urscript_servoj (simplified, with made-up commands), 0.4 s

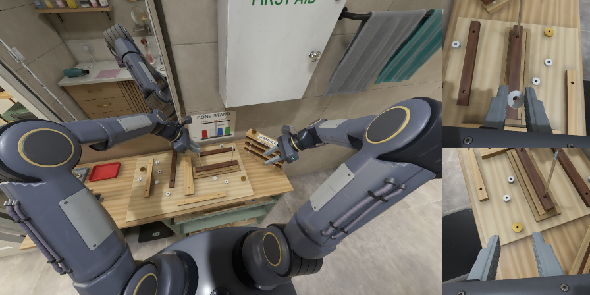R joints 7 13 -29 108 30 66 54, 386 -294 216, 17 62 -77, 97 -26 1, 38. L joints -14 35 -1 91 19 51 92, 497 3 220, 1 -57 -82, -100 -1 0, 19. Torso joints 512. Base. Camera 49 -17 742, 63 -13 -76, -20 -98 0
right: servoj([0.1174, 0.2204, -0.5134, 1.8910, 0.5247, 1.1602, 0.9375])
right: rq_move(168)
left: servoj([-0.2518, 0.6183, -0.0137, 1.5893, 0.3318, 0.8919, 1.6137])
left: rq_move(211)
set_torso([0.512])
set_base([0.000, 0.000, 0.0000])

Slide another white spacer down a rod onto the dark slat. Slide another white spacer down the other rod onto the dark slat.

left: servoj([-0.2519, 0.6331, -0.0107, 1.5931, 0.3362, 0.8724, 1.6084])
left: rq_move(229)
set_base([0.000, 0.000, -0.0001])
